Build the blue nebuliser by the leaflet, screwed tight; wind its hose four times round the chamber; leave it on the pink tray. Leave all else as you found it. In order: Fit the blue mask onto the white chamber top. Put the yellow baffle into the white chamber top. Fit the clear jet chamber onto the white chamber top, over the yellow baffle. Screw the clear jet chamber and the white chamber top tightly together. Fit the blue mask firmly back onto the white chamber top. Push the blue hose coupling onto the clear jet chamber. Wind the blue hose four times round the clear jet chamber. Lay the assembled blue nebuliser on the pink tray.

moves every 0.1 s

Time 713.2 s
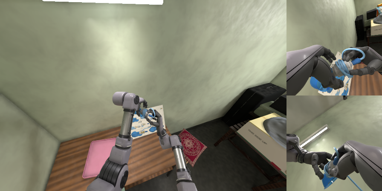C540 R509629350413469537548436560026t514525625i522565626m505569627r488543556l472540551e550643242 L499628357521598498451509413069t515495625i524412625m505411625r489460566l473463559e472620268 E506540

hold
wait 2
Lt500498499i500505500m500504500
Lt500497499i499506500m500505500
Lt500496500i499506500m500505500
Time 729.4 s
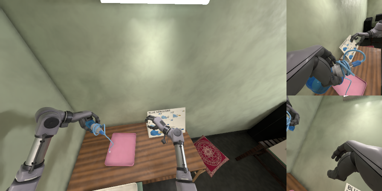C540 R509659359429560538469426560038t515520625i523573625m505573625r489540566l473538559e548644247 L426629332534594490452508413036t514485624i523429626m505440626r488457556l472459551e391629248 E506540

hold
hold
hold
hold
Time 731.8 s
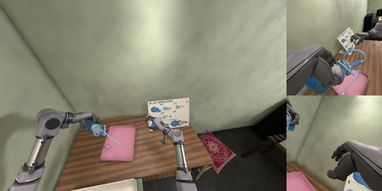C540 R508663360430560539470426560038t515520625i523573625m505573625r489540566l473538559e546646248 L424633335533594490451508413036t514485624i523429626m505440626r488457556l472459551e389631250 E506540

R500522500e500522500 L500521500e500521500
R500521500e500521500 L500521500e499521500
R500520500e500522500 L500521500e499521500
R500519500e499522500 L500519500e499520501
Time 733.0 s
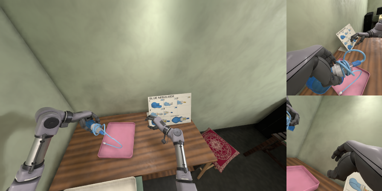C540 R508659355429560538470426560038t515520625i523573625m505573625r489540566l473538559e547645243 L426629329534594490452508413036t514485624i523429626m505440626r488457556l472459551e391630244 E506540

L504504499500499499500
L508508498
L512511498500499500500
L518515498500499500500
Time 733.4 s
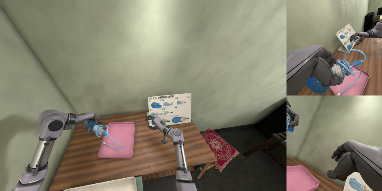C540 R508659355429560538469426560038t515520625i523573625m505573625r489540566l473538559e547645243 L429632328534593491453509412036t514485624i523429626m505440626r488457556l472459551e393632243 E506540

L521518497500498500500
L524522498500497500500
L525524501500497500500
L524526505500497500500
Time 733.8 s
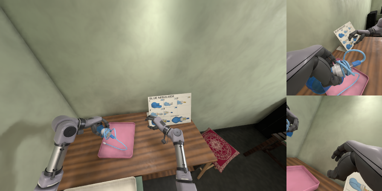C540 R508660355429560538469426560038t515520625i523573625m505573625r489540566l473538559e547645243 L439641328535593492457509410036t514485624i523429626m505440626r488457556l472459551e403641242 E506540

R500500500 L522527509500497500500
L519528513500497500500
L517528517500497500500
L515528521500497500500t501484498i499510498m500507498
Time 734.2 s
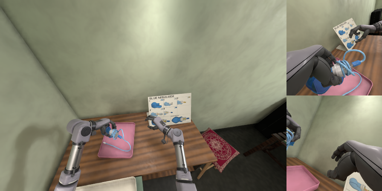C540 R508660355429560538470426560038t515520625i523573625m505573625r489540566l473538559e547645243 L447653334536593493461508408036t514485624i523429626m505440625r488457556l472459551e418647243 E506540

L512527523500497501500t502482497i499511497m500508497
L509526525501497501500t502479497i499512497m500509496
L507525526501497500500t502477496i499513497m500510496
L504525527t502475495i499514496m500511495
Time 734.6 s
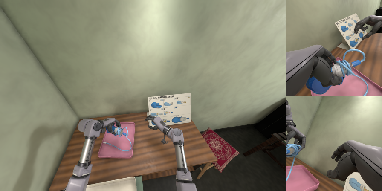C540 R508660355429560538470426560038t515520625i523573625m505573625r489540566l473538559e547645243 L451664344536593494464508407035t514485624i523429626m505440626r488457556l472459551e428647248 E506540

L501524528501498500500t503473494i499515496
L499523529501498501500
L498523528500498501500m500512495
L496524527
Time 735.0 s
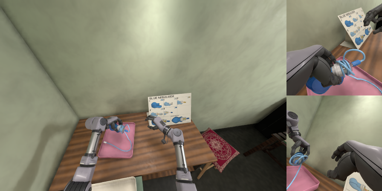C540 R508660355429560538470426560038t515520625i523573625m505573625r489540566l473538559e547645243 L450674356536593494465508406034t514484624i523429626m505440626r488457556l472459551e432642256 E506540

L494525526501498500500t503474495
L493525524
L494522521501498500500
L494518516
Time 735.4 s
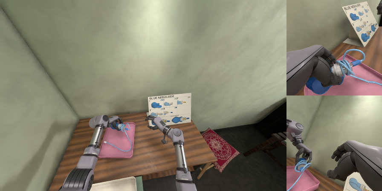C540 R508660355429560538470426560038t515520625i523573625m505573625r489540566l473538559e547645243 L448684365536593495467508406034t514484624i523430626m505440626r488457556l472459551e434634265 E506540

L494514513
L495510509
L497505506500499501500
L499503502t502477496i499513497m500510495
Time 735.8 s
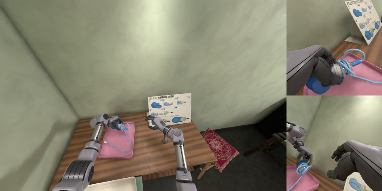C540 R508660355429560538470426560038t515520625i523573625m505573625r489540566l473538559e547645243 L447688368536593496468508406034t514484624i523429626m505440626r488457556l472459551e434627270 E506540

Lt502484498i499510498m500507497
Lt502486498i499509498m500506497
hold
hold
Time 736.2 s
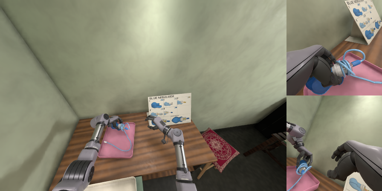C540 R508660355429560538470426560038t515520625i523573625m505573625r489540566l473538559e547645243 L447688368536593496468508406036t514485624i523429626m505440626r488457556l472459551e434627270 E506540

hold
hold
L500499501
hold
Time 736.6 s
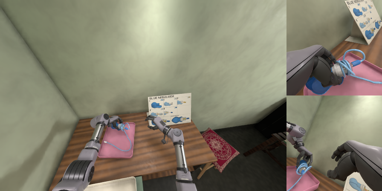C540 R508660355429560538469426560038t515520625i523573625m505573625r489540566l473538559e547645243 L447688368536593496468508406036t514485624i523429626m505440626r488457556l472459551e434627270 E506540

hold
hold
L500501500
R500505500e500505500 L500505500e500506499
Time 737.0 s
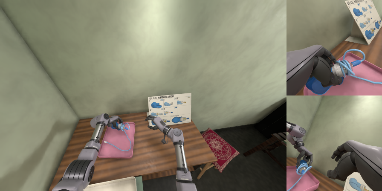C540 R508660355429560538469426560038t515520625i523573625m505573625r489540566l473538559e547645243 L447688368536593496468508406036t514485624i523429626m505440626r488457556l472459551e435627271 E506540

R500512500e500512500 L500511500e500513499
R500516500e500516500 L500516499e500518499
R500512500e500513500 L500513500e500514499
R500505500
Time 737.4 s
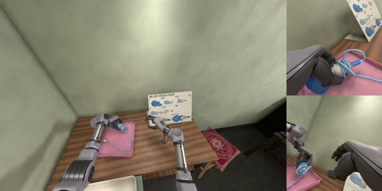C540 R508658358430560539471426560038t515520625i523573625m505573625r489540566l473538559e545643246 L447687373535593495466508406036t514485624i523429626m505440626r488457556l472459551e433625275 E506540

hold
hold
hold
hold
hold
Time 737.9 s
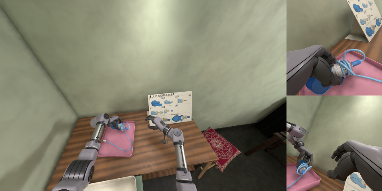C540 R508658358430560539471426560038t515520625i523573625m505573625r489540566l473538559e545643246 L447686373535593495466508406036t514485624i523429626m505440626r488457556l472459551e433625275 E506540

L500501500500499500500
L500501501500498500500
L501502501500497500500
L502503502501496500500
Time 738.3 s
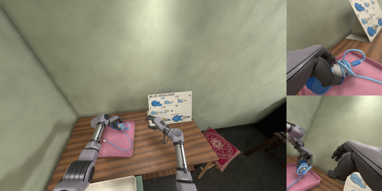C540 R508658358430560539471426560038t515520625i523573625m505573625r489540566l473538559e545643246 L447687373536593496469508405036t514485624i523429626m505440626r488457556l472459551e433626275 E506540

L502504503501494500500
L502504503500494500500
L502505503500494500500
L502505503500493500500
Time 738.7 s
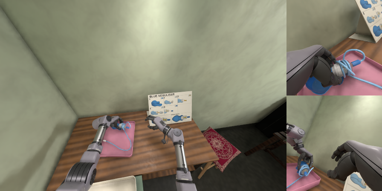C540 R508658358430560539471426560038t515520625i523573625m505573625r489540566l473538559e545643246 L448688374536593500477509403036t514485624i523429626m505440626r488457556l472459551e435628274 E506540

L501505502500494500500
L501504502500495500500
L501503502500496500500
L501502502500497501500
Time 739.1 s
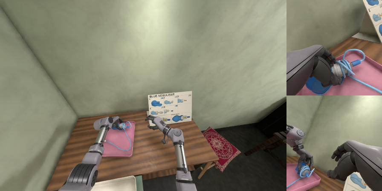C540 R508658358430560539471426560038t515520625i523573625m505573625r489540566l473538559e545643246 L448690375536593502484509402036t514485624i523429626m505440626r488457556l472459551e436629273 E506540

hold
hold
hold
L500501501498500500500
